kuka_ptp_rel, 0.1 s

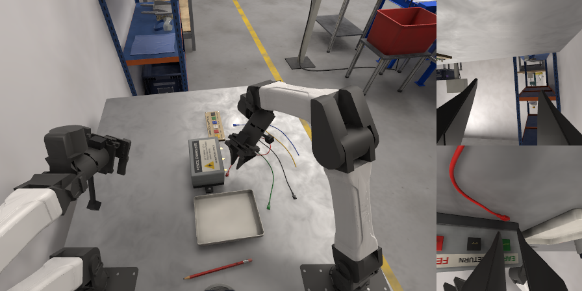R joints 25 35 81 76 49 -114, 378 -59 40, -42 53 -74, -72 -69 -8, 20. L joints 1 -39 153 4 87 -18, 359 301 113, 88 -6 -47, 20 95 24, 75. Camera -49 0 629, 65 0 -76, -1 -100 -1

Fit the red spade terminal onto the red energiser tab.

R: PTP_REL {A1 0.68, A2 1.16, A3 -0.35, A4 -0.51, A5 -0.32, A6 0.09}
